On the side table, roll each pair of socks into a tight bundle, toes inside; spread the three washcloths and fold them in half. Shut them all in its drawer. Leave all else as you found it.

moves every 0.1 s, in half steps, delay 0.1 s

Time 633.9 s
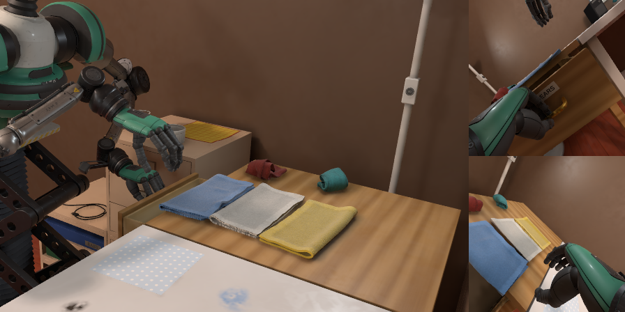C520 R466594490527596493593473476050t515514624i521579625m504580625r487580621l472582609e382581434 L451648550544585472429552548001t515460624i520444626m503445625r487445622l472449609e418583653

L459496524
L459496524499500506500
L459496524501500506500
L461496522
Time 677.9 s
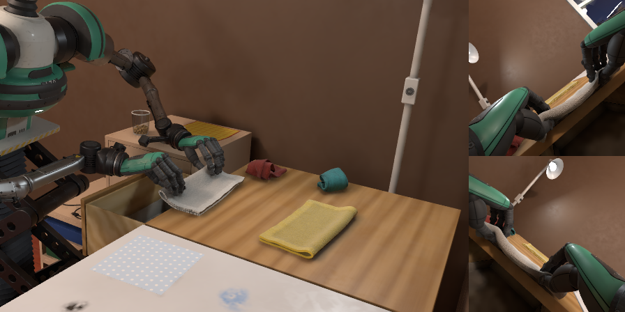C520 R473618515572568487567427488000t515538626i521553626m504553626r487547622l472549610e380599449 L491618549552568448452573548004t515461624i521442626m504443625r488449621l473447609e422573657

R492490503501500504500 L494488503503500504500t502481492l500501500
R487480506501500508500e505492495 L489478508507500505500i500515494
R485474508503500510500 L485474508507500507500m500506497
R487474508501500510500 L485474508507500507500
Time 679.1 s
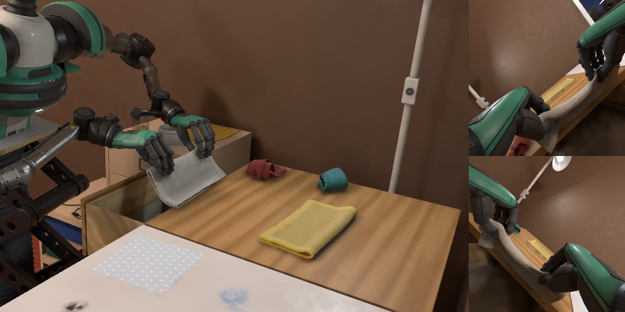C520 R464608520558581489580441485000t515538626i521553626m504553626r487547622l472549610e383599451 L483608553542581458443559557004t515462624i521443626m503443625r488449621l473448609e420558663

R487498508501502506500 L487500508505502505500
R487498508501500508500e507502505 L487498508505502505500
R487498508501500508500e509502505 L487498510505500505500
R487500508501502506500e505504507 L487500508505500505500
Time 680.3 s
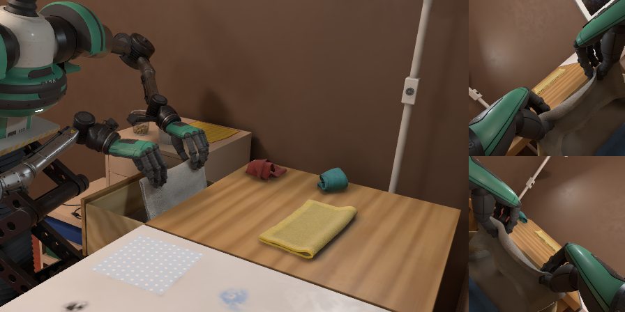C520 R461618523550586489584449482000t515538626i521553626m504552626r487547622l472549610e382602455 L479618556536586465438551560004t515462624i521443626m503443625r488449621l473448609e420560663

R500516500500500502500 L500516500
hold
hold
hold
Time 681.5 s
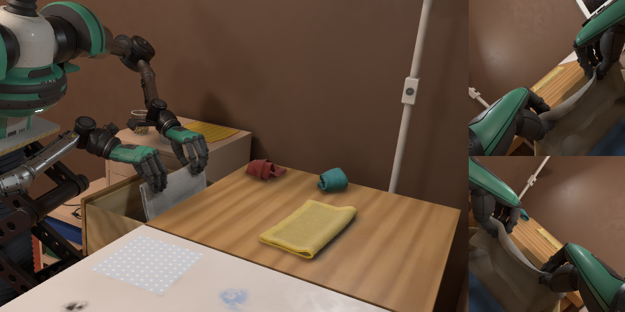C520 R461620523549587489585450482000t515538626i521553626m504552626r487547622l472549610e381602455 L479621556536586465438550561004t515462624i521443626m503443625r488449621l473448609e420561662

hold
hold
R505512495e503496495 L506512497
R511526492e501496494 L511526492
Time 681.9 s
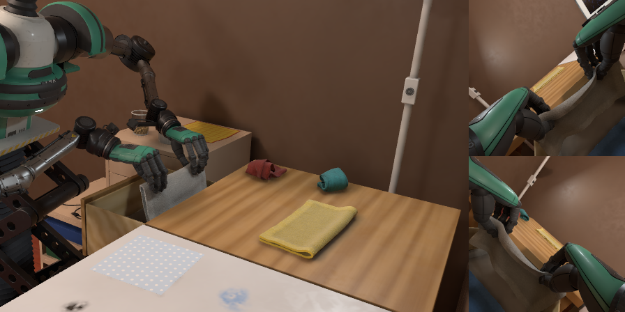C520 R461621522549587489585450482000t515538626i521553626m504552626r487547622l472549610e381602454 L479621556536586465438550561004t515462624i521443626m503443625r488449621l473448609e421562662

R515532492500502500500e497500496 L515532492
R515530492500502498500e496500501 L515530492
R513530492e498500498 L515530492
R513530492 L513530492498500498500
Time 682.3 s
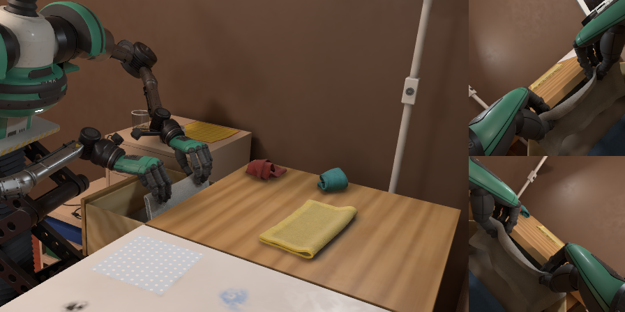C520 R464627521549586489584449481000t515538626i521553626m504552626r487547622l472549610e381602454 L482627554536586465438550561004t515462624i521443626m503443625r488449621l473448609e422566660

R515530490500502498500 L513530492
R515528492 L515530492
R509530495500502500500 L511528494e510518484
R507528495 L505528495502498500500
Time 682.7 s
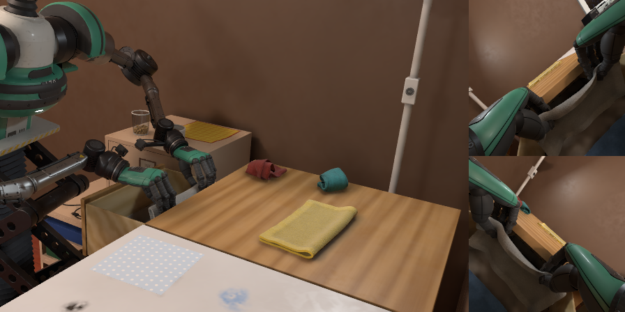C520 R467635519550586488583449480000t515538626i521553626m504552626r487547622l472549610e380602455 L486635552537586464439551560004t515462624i521443626m503443625r488449621l473448609e424572656

R506528497500502502500 L506528497
R506528497 L504528497500498502500
R504528497 L504528497500498502500
R502526498500500502500 L504526497502498502500
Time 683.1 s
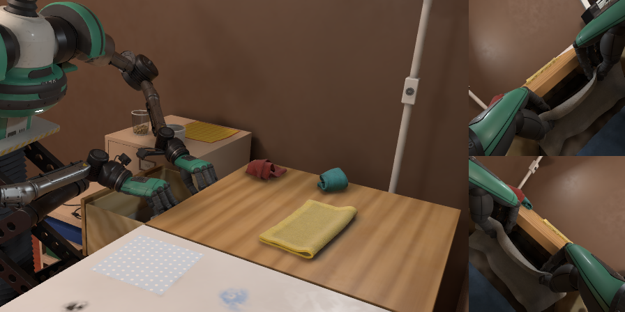C520 R468641518549586487584449479000t515538626i521553626m504552626r487547622l472549610e380603456 L487641552536586465437550559004t515462624i521444626m503443625r488449621l473448609e424576654

R496520503503500506500 L496518501505500503500
R489510506503498510500 L489512506507502507500
R483506509502498512500e503496495 L485508510509502509500
R483508509502496514500 L483506511509504509500
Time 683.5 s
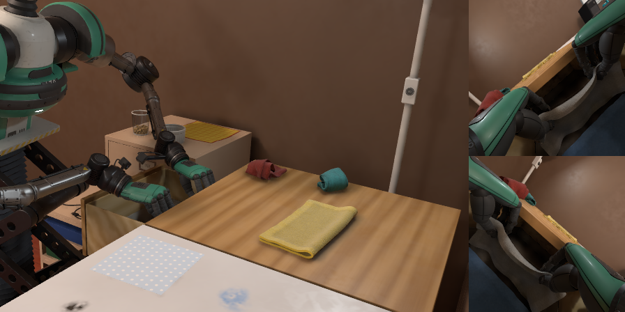C520 R467644519545589489586454479000t515538626i521553626m504552626r487547622l472549610e379604456 L485644552533589468436546562004t515462624i521444626m503443625r488449621l473448609e425576653

R485508510502496514500 L483506511509504509500
R485508508502496512500 L483508511509504509500
R483504509504496512500 L485506508509502509500
R485502508504496514500 L485504508509502509500
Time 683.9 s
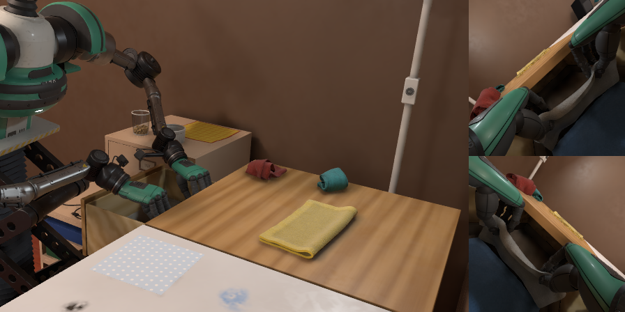C520 R463646521536593493591464481000t515538626i521553626m504552626r487547622l472549610e380603456 L481646555526593474435537566004t515462624i521444626m503444625r488450621l473448609e427572654

R485502508502496514500 L485502508509504509500
R485504508502496512500 L485502510509504509500r500501500
R485504508502496512500 L487502510509502509500m501505498
R487502508502496512500 L487502508509502509500
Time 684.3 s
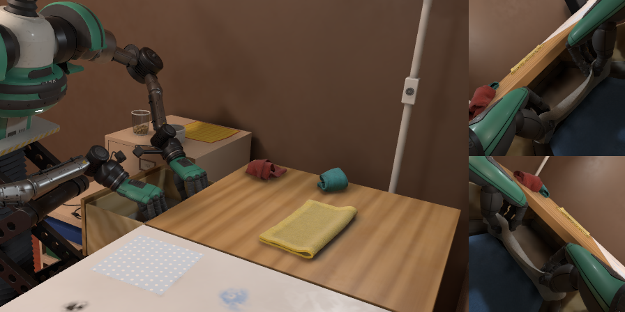C520 R460647523528596495594471483000t515538626i521553626m504552626r487547622l472549610e380603455 L478647557520596479434529570004t515463624i521444626m503444624r488450621l473448609e428569655

R491500505 L490500503
L496500503
hold
hold
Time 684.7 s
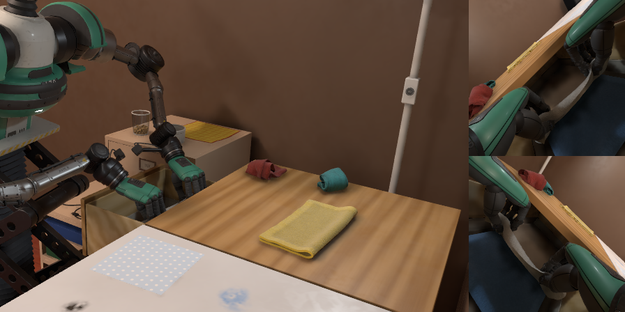C520 R458647524524597496596476484000t515538626i521553626m504552626r487547622l472549610e380603456 L476648557517597482434525571004t515463624i521444626m504444624r488450621l473448609e429567655

hold
R500500500500500502500 L500500500500500502500
R494506503501498506500 L494504503505502503500
R489510506501498508500 L489510506507504507500
R487514506501498510500 L485512508507504507500
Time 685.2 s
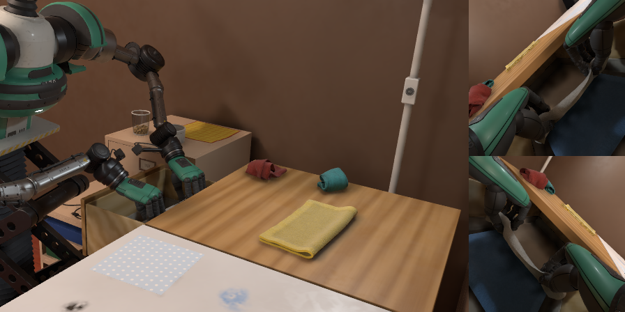C520 R457648525522598497596478485000t515538626i521553626m504552626r487547622l472549610e380603456 L476648558515598484434522572004t516463624i521444626m504444624r488450621l473448609e430567655

R485514506502498512500 L485514508509502507500
R485514508502498512500 L485514508509502507500
R485512508500500510500 L487514508509504507500
R487514508500498510500 L487514508507504507500
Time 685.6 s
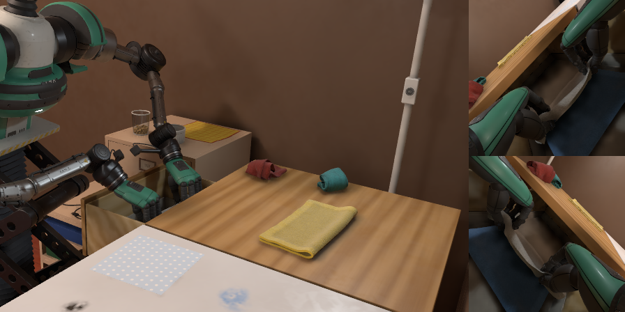C520 R454651526514599498598486486000t515538626i521553626m504552626r487547622l472549610e379604456 L472652560509599489435514575004t516463624i521444626m504444624r488450621l473448609e431566654

R487516508501498510500 L487516508507502507500
R487516506501498510500e504498501 L485518508507500507500
R485516506501498510500e504498501 L485516508509502507500
R487516506501500510500 L485516508509502507500
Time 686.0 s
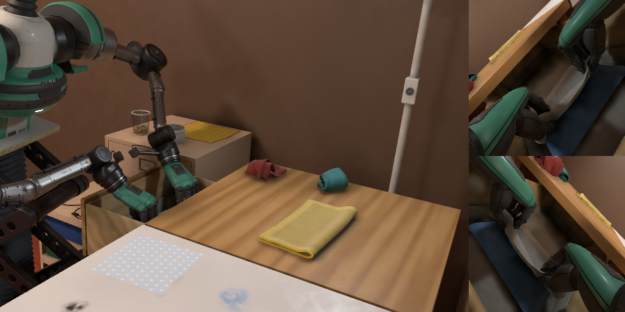C520 R450655528506600499599494487000t515538626i521553626m504552625r487547622l472549610e380604458 L469656562504600496436506576004t516463624i521444626m504444624r488450621l473448609e432566653

R487518506501500510500 L487516508507502505500
R492510503
L498502502502500502500i500514495
R498500500
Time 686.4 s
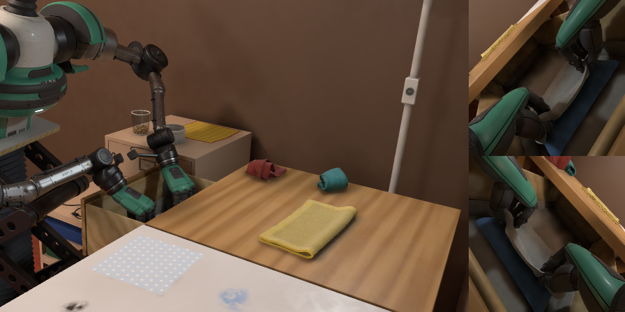C520 R448658529502600500599498487000t515538626i521553626m504552625r487547622l472549610e380605459 L467658563501600499436502577004t516463624i521444626m504444624r488450621l473448609e433566652

L500500500
Rt502527489 Li498513495
R498500500500498502500t501521492i499488495m500496498r500503500l500502500 L498500500t500483494i498509496m500503499r500498500l500499500
R496500501501498504500t500511496i499495498m500499499r500505500l500504500 L496498503502500502500t499494498i498502498m500499500r500494500l500495500
R496498501499500504500t499498499i499506500m500507500r500509500l499510500 L496498503505500503500t499502500i499496500m500496501r500492500l499491500
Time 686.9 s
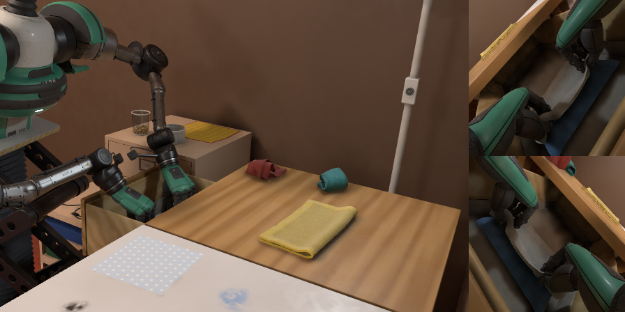C520 R448658530501600500599499488000t516538626i522553626m504552625r487548622l472550609e380605459 L467658563501600499436501577004t516463624i522444626m504444624r488449621l473447609e433566652

R496498503499500504500t499502499i499500499m500502500r500505500l500505500 L496498503505500503500t499502500i500498500m500497501r500493500
R496498503501500504500t500497499i499505499m500507500r500508500l500508500 L496500503t498506500i500495500m500494501r500492500l500492500
R496498503501500506500t500499499i500501498m500502500r500503500l501503500 L494500503503500504500t498503500i500498499m500498500r500496500l500497500
R496496503501500506500t500493499i499507498m500507500r500508500l500506500 L494496501505500505500t499507500i500494499m500495500r500494500l500495500
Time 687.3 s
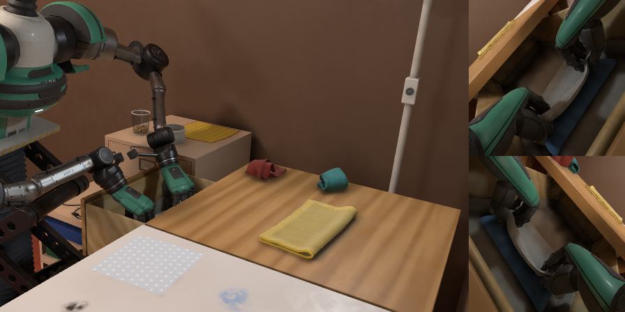C520 R447658530497600500599503487007t515536625i521558626m504558625r487557622l472559609e380605459 L466658564499600502436498577014t515468625i521439626m504439626r488440621l472437609e433565652

R496494503501500506500t500498500i500503499m500501500r500502500l500503500 L494492501505502505500t500502500i500498500m500499500r500498500l500498500e512488496
R494492503501498506500t500494500i500507500m500506500r500507500l500507500 L494492503507502503500t500504500i500496500m500495500r500495500l500495500
R494492503501498508500t500497500i500503501m500503500r500504500l500505500 L496494503507502503500t500501500m500498500
R496492503501498508500t500492500i500507501m500508500r500508500l500508500 L496492503505500505500t500504500i500496500m500495500r500495500l500495500
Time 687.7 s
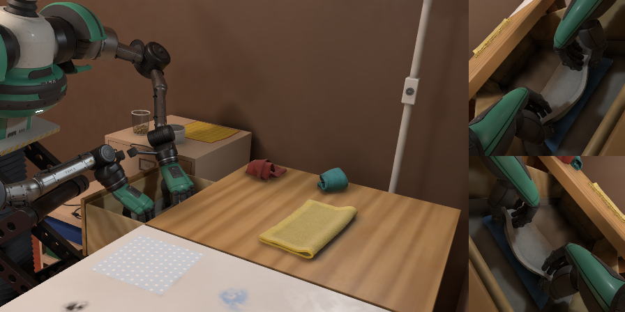C520 R446657531493600501599507488015t515532624i521562624m504561625r487562622l472564610e381605459 L465657564496600505437493577021t515471625i521435625m504436626r488436621l472434610e435564652

R494494503501500506500t500497500i500502501m500503500r500503500l500503500 L494492503505500505500t500502500i500498500m500498500r500498500l500498500
R494494503501500506500t500494500i500505500m500506500r500506500l500506500 L494494503505502503500t500505500i500496500m500495500r500495500l500495500
R494494503501498506500 L496494503505502503500
R498496500501498504500t500496500 L498496502505500503500
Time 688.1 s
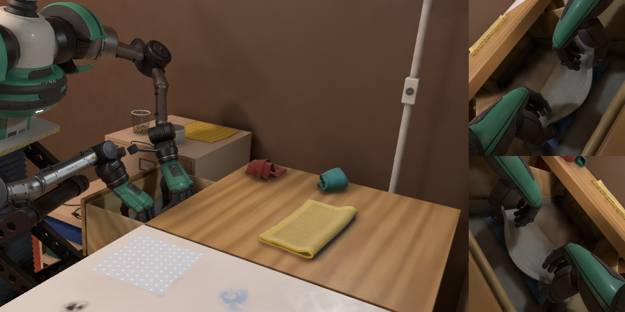C520 R445655531488599502599513489029t515525624i521569625m504569625r487570622l472572610e382605460 L463656565492599510438488577030t514475625i521431625m504430626r488430621l472428610e436562651

Li500499500
Ri500501500
hold
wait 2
R498486500 L500486500
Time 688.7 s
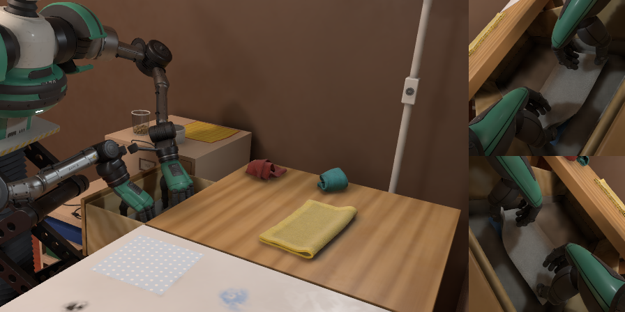C520 R444655531486599502599514490034t515522624i521571625m504571625r487572622l472574610e382605460 L463655565491599511438486577034t514477625i521429625m504429626r488428621l472426610e436562651

R498472498 L500472502
R498464498e509490495 L500464502
R500464498 L498464502498500498500
R507452493499502490500 L508452497491500493500
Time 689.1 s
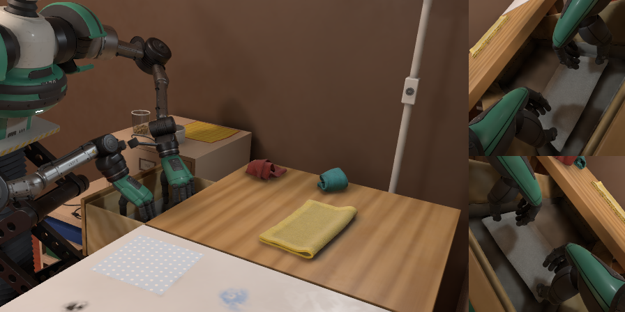C520 R444650531486599502599514490034t515522624i521571625m504571625r487572622l472574610e383604459 L463650566491599511438486577034t514477625i521429625m504429626r488428621l472426610e435560653

R514442488497502478500 L515442492484498486500
R518436487496502472500 L521436489479498483500
R518436485496504472500 L521438489477498483500
R524436482498504472500e508486483 L524436484477496483500
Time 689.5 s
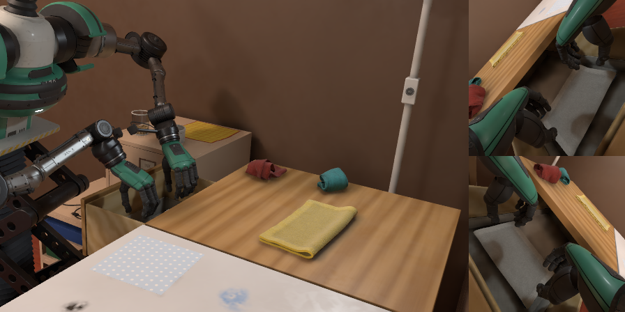C520 R448637528502600499599498488034t515522624i521571625m504571625r487572622l472574610e384602456 L467637563502600499436502577034t514477625i521429625m504429626r488428621l472426609e429555659

R528438482498504474500e511484482 L528436482479496483500
R529438479496504476500 L532438481482496485500
R529442479496504476500 L530442483482496485500
R519464489498502484500 L519464489
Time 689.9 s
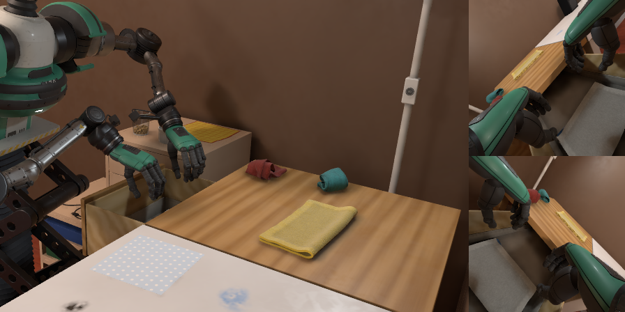C520 R454623524521598497597479485034t515522624i521571625m504571625r487572622l472574610e386599453 L474623559514598484436521574034t514477625i521429625m504429626r488428621l472426609e426553661

R506486497 L505488495495498497500
hold
hold
R521484489499502494500t500501500i500499500m500499500r500499500l500499500 L521484489495498497500t501499500i500501500m500501500r500501500l500501500
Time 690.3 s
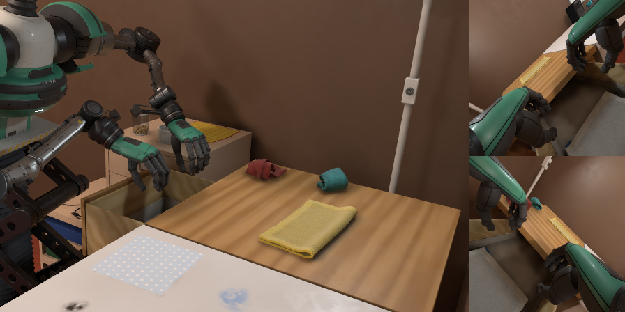C520 R456620523526597496595474485034t515522624i521571625m504571625r487572622l472574610e386599452 L475620558517597481436526572034t514477625i521429625m504429626r488428621l472426609e425553661

R539468478498502488500t501504500r500498500l500498500 L541468476493496493500t501498500i500502500m500502500r500502500l500502500
R548462473498502486500t500502500m500499500 L550460470491496491500t501495499i500501500m500502499
R548464473498502486500t500504500i500499500m500499500r500498500l500498500e516480485 L550462470490496489500t500498500i500501500m500502500e526500482
R546462473496502486500t501509498i500495499m500496499 L548462471490496489500t500497500i500501500m500501500r500502500l500502500
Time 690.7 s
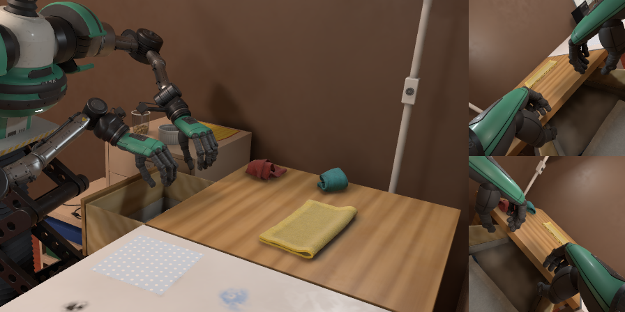C520 R463615519532595495593467484030t515525624i521571625m504570625r487570622l472572610e388597451 L482615554522595477435532569030t515475624i521430625m504430625r488429621l472427609e429554659

R548464473496500486500t500501500i501500500m500499500 L550464470490496489500t500492498i500504499m500502499
R556476469499500490500t500506499i500497500m500498500 L555476465491494491500t500501500i500501500m500501500
R563490464501500492500t499495501i500501501m500501500 L563490460493494491500
R567498462499498494500 L566496458493494493500
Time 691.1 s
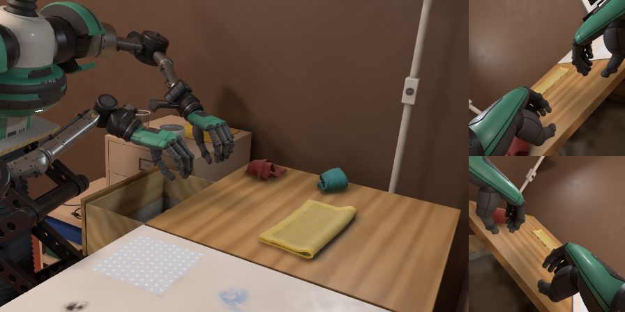C520 R474608513540591492590459484024t515529624i521568625m504568625r487569622l472571610e391593448 L494608547529591471436541564023t515470623i521433625m504432625r488431621l473429610e435555654

R567498460499498494500t500495501e512480488 L568496455493494493500
R565496462499500494500e513480490 L566496458495494491500e537518450
R565496462499500494500e513484494 L564498458495494491500e535518450
R565496464499498494500e514486498 L566496458493494491500e530520447
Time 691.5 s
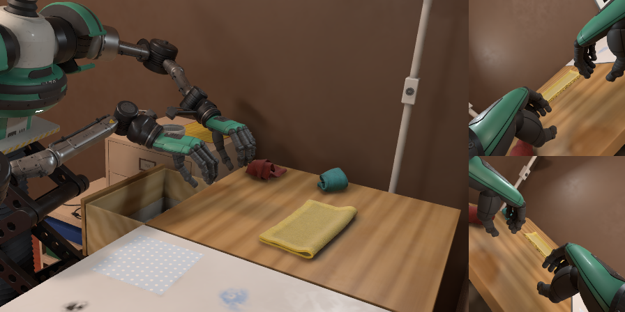C520 R491607504544589492588455485028t515525624i521569626m504569625r487569622l472571610e394588446 L511607536536588468435548559028t515475624i521432625m504432625r488431621l473429610e445560641

R565498462499498494500e514488500 L566498456493494493500
R567496462499498494500e516488502 L566496458495492493500
R567496462499498494500e519488503 L566498458495492493500
R565496462499498494500e521488505 L566496458493494491500
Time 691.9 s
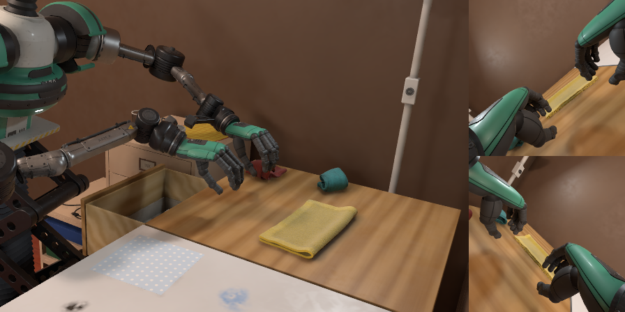C520 R504607496547588492587452486028t515525624i521569626m504569625r487569622l472571610e396586446 L524606528541585466435553554028t515475624i521432625m504432625r488431621l473429610e450563632

R565496462499500494500e522488509 L566494456493494491500
R565496464499500494500e524488513 L566496458495494491500
R563496464499498494500e524486513 L564496458495494491500
R552504470499498494500e520492513 L552506466
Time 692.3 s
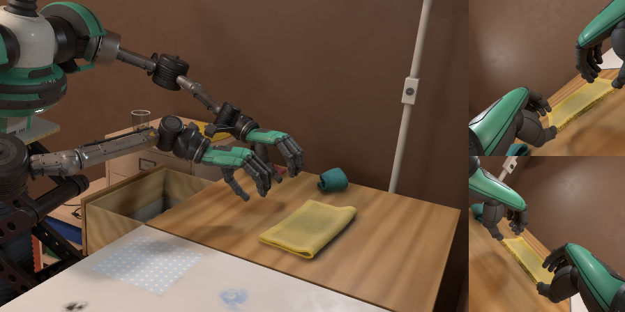C520 R518606488551586492585449487028t515525624i521569626m504569625r487569622l472571610e402583448 L538605519547580464436559549028t515475624i521432625m504432625r488431621l473429610e454568618

R539512476e516498514 L539514474497498496500
R534516481499500496500e514500514 L534514481
R532516481 L532516481497500496500
R532516481 L533514479
